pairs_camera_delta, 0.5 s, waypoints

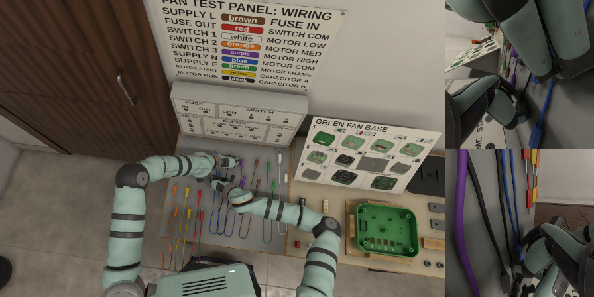R -10 115 1180, 10 -38 92, -99 -14 5, 1, tips 14 29 90, 15 49 91, 5 37 56. L 27 41 1210, 8 -24 97, -99 -13 5, 1, tips 15 -29 89, 16 -48 90, 6 -37 56. Base. Camera 1146, 0 -36 -93

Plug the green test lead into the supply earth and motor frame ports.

R: position x=+4 y=-5 z=-10 rotation rx=-0.8 ry=-0.1 rz=-0.4 grip=-1 thumb thumb_x=+3 thumb_y=+20 thumb_z=-12 index index_x=+5 index_y=-18 index_z=-13 middle middle_x=+0 middle_y=+0 middle_z=-2 | L: position x=-1 y=+0 z=+0 rotation rx=-0.1 ry=-0.1 rz=+0.1 grip=-1 thumb thumb_x=+3 thumb_y=-17 thumb_z=-10 index index_x=+4 index_y=+16 index_z=-10 middle middle_x=+0 middle_y=+0 middle_z=-2 | base forward=+0 left=+1 turn_left=+0.0
